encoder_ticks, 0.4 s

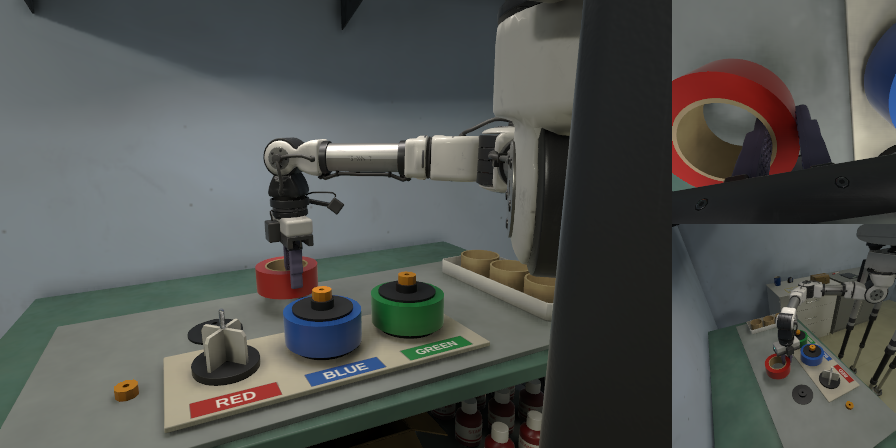R joints 45 89 -89 92 -91 91 -40, 794 5 883, 1 0 -100, -100 7 -1, 23. Torso joints 622. Base. Camera 87 255 1140, 88 -42 -21, -44 -90 -4
2564,3062,1040,3092,1011,3085,1598,23,622,0,0,2048

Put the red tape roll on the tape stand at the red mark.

2565,3101,1083,3256,1062,3117,1763,0,622,0,0,2048
